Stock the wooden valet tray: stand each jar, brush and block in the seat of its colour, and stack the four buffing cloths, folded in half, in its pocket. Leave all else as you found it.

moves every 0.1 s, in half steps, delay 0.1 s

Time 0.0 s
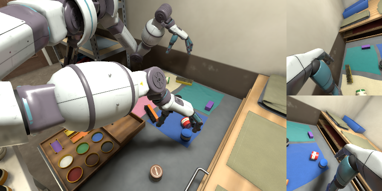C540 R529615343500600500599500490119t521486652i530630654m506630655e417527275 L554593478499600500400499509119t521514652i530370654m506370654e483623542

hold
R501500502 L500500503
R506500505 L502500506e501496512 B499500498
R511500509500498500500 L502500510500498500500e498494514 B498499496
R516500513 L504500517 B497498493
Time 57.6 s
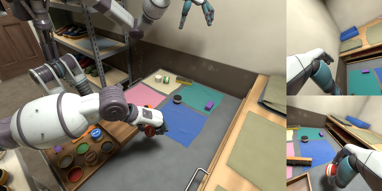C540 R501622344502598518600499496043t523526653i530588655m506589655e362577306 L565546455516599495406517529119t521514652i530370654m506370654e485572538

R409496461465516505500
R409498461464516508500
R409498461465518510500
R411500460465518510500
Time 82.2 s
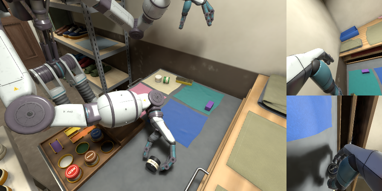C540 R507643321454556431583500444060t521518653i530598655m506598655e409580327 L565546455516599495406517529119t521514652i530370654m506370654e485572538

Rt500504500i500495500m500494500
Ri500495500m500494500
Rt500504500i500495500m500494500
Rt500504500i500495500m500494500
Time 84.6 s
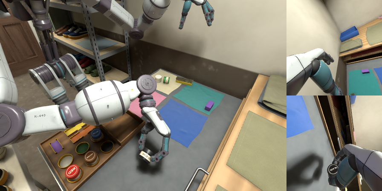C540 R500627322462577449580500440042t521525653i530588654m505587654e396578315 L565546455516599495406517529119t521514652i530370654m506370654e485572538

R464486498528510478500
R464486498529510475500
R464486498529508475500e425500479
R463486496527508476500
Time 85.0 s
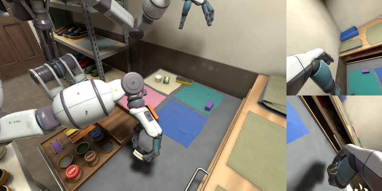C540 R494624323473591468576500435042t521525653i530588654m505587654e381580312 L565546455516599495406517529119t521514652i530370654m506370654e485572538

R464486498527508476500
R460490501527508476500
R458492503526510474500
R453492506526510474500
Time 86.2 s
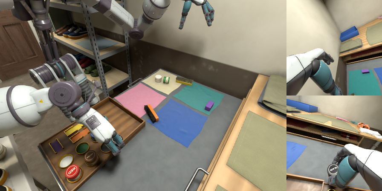C540 R466621331526595519559500419042t521525653i529588654m505587654e324575310 L565546455516599495406517529119t521514652i530370654m506370654e485572538

R435518529518514473500
R448538524514510478500e418492543
R467556518509506484500e444504542
R482554510
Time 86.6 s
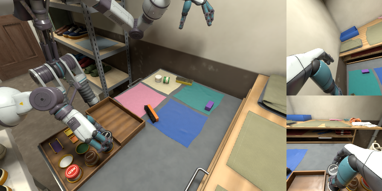C540 R454624337544586526551500414042t521525653i529588654m505587654e304572317 L565546455516599495406517529119t521514652i530370654m506370654e485572538

R492536506502502496500
R497518502
hold
hold
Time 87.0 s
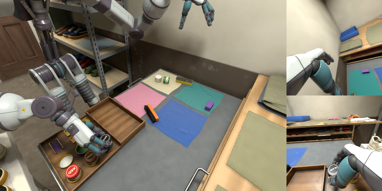C540 R452632339548583528549500413042t521525653i529588654m505587654e300574322 L565546455516599495406517529119t521514652i530370654m506370654e485572538

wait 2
R500500500
R499502498
R499504498
R499508496
R499510496
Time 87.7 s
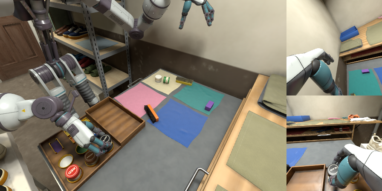C540 R452632338548583527549500413042t521525653i529588654m505587654e300574322 L565546455516599495406517529119t521514652i530370654m506370654e485572538

R498510497
R499510498
R500510500
R500512500
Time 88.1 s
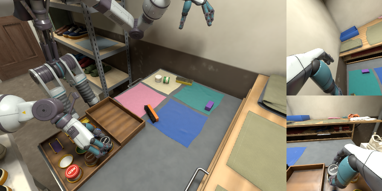C540 R452634338548583527549500413042t521525653i529588654m505587654e300574323 L565546455516599495406517529119t521514652i530370654m506370654e485572538

R500510500
R500510500
R500510500
R498512501
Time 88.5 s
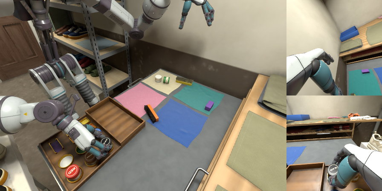C540 R452637338548583527549500413042t521525653i529588654m505587654e300575324 L565546455516599495406517529119t521514652i530370654m506370654e485572538

R498512501
R500510500m501495499
R502506499
R500504500
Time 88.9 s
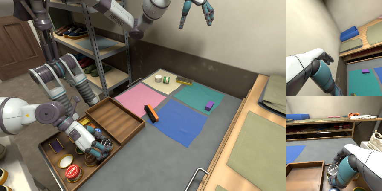C540 R452639338548583527549500413042t521525653i529588654m505587654e300576325 L565546455516599495406517529119t521514652i530370654m506370654e485572538

R500504500
hold
R500500500
hold
hold
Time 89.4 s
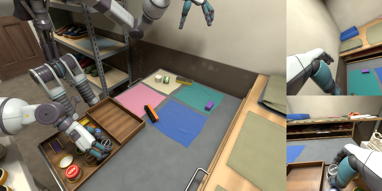C540 R452639338548583528549500413042t521525653i530588654m506587654e300576325 L565546455516599495406517529119t521514652i530370654m506370654e485572538

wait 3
Ri500489498
Rt500508499i500495499m500497499
Rt500499500i499500500m500501500
Ri500501500
Rm500501500
Rt500499500i500501500m500501500
Ri500501500m500502500
Rt500495500i500504500m500505500
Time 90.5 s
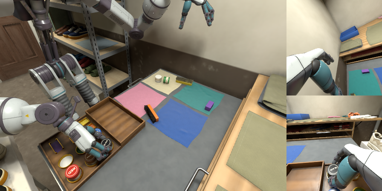C540 R452639338548583527549500413047t521523653i530591655m506589655e300576325 L565546455516599495406517529119t521514652i530370654m506370654e485572538

Rt500496500i500504500m500504500
Rt500498500m500504500
Rt500501500i500501500
hold
hold
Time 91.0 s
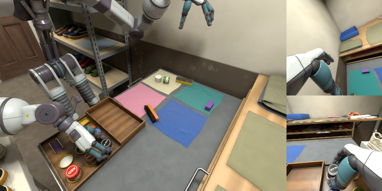C540 R452639338548583527549500413054t521521653i530595655m505595655e300576325 L565546455516599495406517529119t521514652i530370654m506370654e485572538

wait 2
R500494500
R500484500
R500464500
R500442500
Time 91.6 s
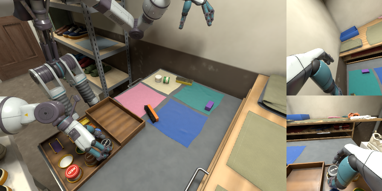C540 R452637338548583527549500413054t521521653i530595655m505595655e299576325 L565546455516599495406517529119t521514652i530370654m506370654e485572538

R505426511500494503500e511472463
R517424527496486508500e530476452
R528444547492478510500e551492455
R535472561490472514500
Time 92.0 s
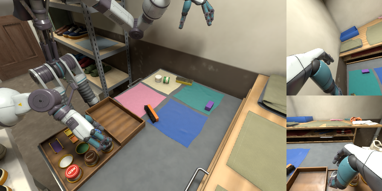C540 R453623341544585528554500416054t521521653i530595655m505595655e302571319 L565546455516599495406517529119t521514652i530370654m506370654e485572538

R538492569490468517500
R540494572487468516500
R538496571486468515500
R538498571486466515500e584530495
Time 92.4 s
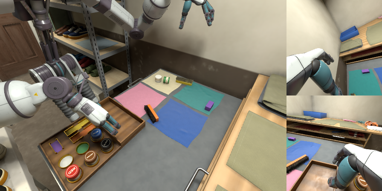C540 R460621355529592528571500429054t521521653i530595655m505595655e316576315 L565546455516599495406517529119t521514652i530370654m506370654e485572538

R539496570485466513500e587526495
R540496572485466513500e589528501
R539498573485468510500e590532510
R539498573485468510500e591530512
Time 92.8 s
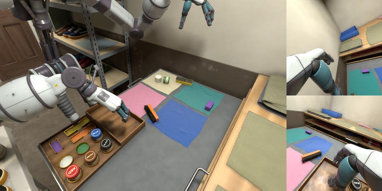C540 R467621369514596523585500447054t521521653i530595655m505595655e333583315 L565546455516599495406517529119t521514652i530370654m506370654e485572538

R536498572482468510500e591528515
R536494572481468508500e593522518
R537496574483468507500
R537498574483468507500
